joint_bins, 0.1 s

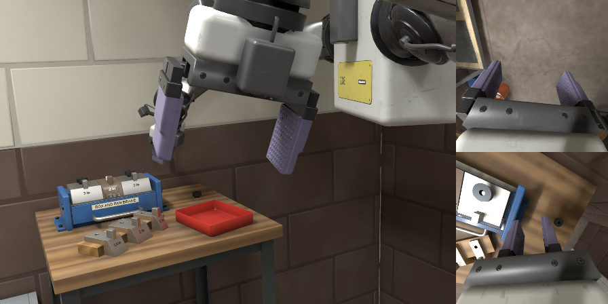R joints 94 61 -117 110 -123 76 87, 506 -402 146, 25 -36 -90, -51 -84 20, 32. L joints -35 72 55 132 91 -94 135, 328 451 310, 28 -16 -95, -93 -30 -23, 94. Torso joints 592. Base. Camera 327 812 371, 0 -98 -18, -100 1 -5

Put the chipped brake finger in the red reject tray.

126 118 130 124 122 136 146 86 128 128 128 128 128 128 128 255 128 128 128 128
